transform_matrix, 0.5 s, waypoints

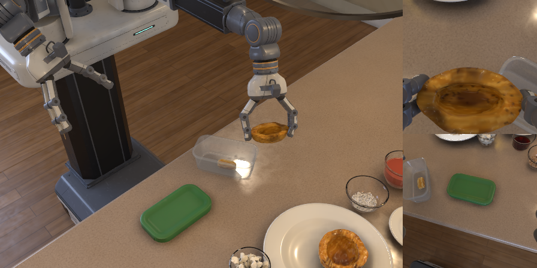R 556 -299 282, 56 26 -78, 35 -94 -6, 126, tips 0 -75 146, 12 74 147, -12 74 147. L 764 59 111, 39 -25 -89, -55 -84 0, 86, tips 0 55 145, 12 -47 147, -12 -50 147. Camera 1299 -592 873, -57 46 -67, 66 75 -4
right matrix: 0.749 0.345 0.565 0.556 0.236 -0.936 0.259 -0.299 0.619 -0.061 -0.783 0.282; gripper: 0.126; thumb: 0.000 -0.075 0.146; index: 0.012 0.074 0.147; middle: -0.012 0.074 0.147
left matrix: 0.742 -0.549 0.386 0.764 -0.488 -0.836 -0.251 0.059 0.460 -0.002 -0.888 0.111; gripper: 0.086; thumb: 0.000 0.055 0.145; index: 0.012 -0.047 0.147; middle: -0.012 -0.050 0.147

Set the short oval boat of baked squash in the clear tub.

right matrix: 0.749 0.346 0.566 0.556 0.236 -0.936 0.259 -0.299 0.619 -0.060 -0.783 0.282
left matrix: 0.458 -0.859 0.229 0.697 -0.765 -0.512 -0.391 -0.029 0.453 0.004 -0.891 0.108; gripper: 0.072; thumb: 0.000 0.050 0.146; index: 0.012 -0.043 0.147; middle: -0.012 -0.044 0.147
